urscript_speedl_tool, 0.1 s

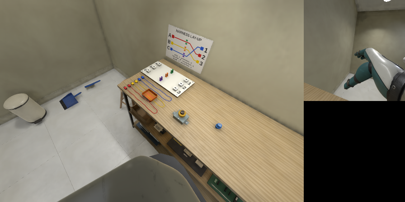R 584 474 -203, 85 53 5, 47 -70 -53, 96, tips 15 -12 123, 21 106 124, 4 106 125, -13 107 122, -28 104 102. Base. Head 60 52. Camera 709, 0 79 62, 100 0 0

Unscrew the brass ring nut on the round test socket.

speedl(in_tool([-0.097, -0.098, 0.016, 0.17, -0.09, 0.70]), a=5)
rq_move(0)
set_thumb([0.000, 0.000, 0.000])
set_index([0.000, 0.000, 0.000])
set_middle([0.000, 0.000, 0.000])
set_ring([0.000, 0.000, 0.000])
set_little([0.000, 0.000, 0.000])
set_base([0.000, 0.000, 0.00])
set_head([0.00, 0.00])
